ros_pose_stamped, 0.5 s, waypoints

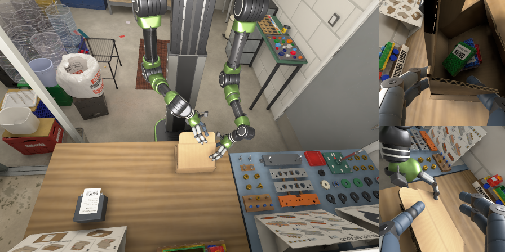R 470 25 1045, 63 49 -60, 78 -46 44, 57, tips 0 -38 146, 12 37 147, -12 37 147. L 515 84 908, 42 -72 -55, -75 6 -65, 57, tips 0 51 145, 12 -23 147, -12 -24 148. Base. Camera 921 -222 1853, -54 18 -82, 14 98 12
right_pose: {position: {x: 0.4705, y: 0.0253, z: 1.0450}, orientation: {x: -0.728, y: -0.521, z: -0.446, w: 0.020}}
right_gripper: {position: 0.0573}
right_thumb: {thumb_x: 0.0000, thumb_y: -0.0376, thumb_z: 0.1456}
right_index: {index_x: 0.0115, index_y: 0.0366, index_z: 0.1465}
right_middle: {middle_x: -0.0115, middle_y: 0.0370, middle_z: 0.1465}
left_pose: {position: {x: 0.5154, y: 0.0842, z: 0.9076}, orientation: {x: 0.498, y: -0.726, z: 0.472, w: 0.032}}
left_gripper: {position: 0.0571}
left_thumb: {thumb_x: 0.0000, thumb_y: 0.0506, thumb_z: 0.1455}
left_index: {index_x: 0.0115, index_y: -0.0234, index_z: 0.1469}
left_middle: {middle_x: -0.0115, middle_y: -0.0238, middle_z: 0.1475}
base: {forward: 0.0000, left: 0.0000, turn_left: 0.000}

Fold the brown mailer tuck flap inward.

right_pose: {position: {x: 0.4464, y: 0.0368, z: 1.0086}, orientation: {x: -0.749, y: -0.518, z: -0.409, w: 0.049}}
right_gripper: {position: 0.0571}
right_thumb: {thumb_x: 0.0000, thumb_y: -0.0382, thumb_z: 0.1454}
right_index: {index_x: 0.0115, index_y: 0.0360, index_z: 0.1467}
right_middle: {middle_x: -0.0115, middle_y: 0.0374, middle_z: 0.1471}
left_pose: {position: {x: 0.5123, y: 0.0860, z: 0.9005}, orientation: {x: 0.494, y: -0.729, z: 0.473, w: 0.031}}
left_gripper: {position: 0.0417}
left_thumb: {thumb_x: 0.0000, thumb_y: 0.0513, thumb_z: 0.1455}
left_index: {index_x: 0.0115, index_y: -0.0136, index_z: 0.1447}
left_middle: {middle_x: -0.0115, middle_y: -0.0104, middle_z: 0.1439}
base: {forward: -0.0001, left: 0.0001, turn_left: 0.000}
